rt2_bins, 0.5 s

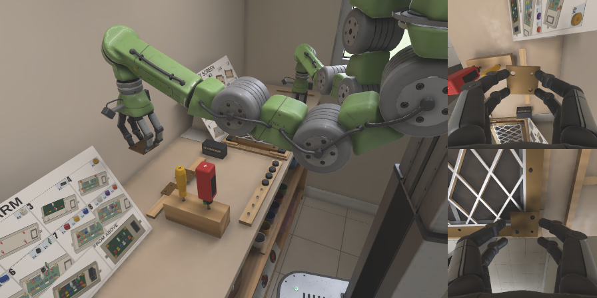R 224 -629 71, 0 0 -100, -21 -98 0, 54, tips 18 -35 146, 18 35 146, -18 35 146, -18 -35 147. L 650 60 265, -1 0 -100, 94 -34 -1, 42, tips 18 28 146, 18 -30 146, -18 -30 147, -18 31 147. Base. Camera 274 640 676, 20 -80 -56, -97 -23 -3

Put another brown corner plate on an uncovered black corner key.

0 176 192 141 128 128 177 142 128 128 128 128 129 128 128 128 128 128 128 128 128 128 128 128 128 128 201 128 128 128 128 128 128 128 128 128 128 128 128 128 128 128
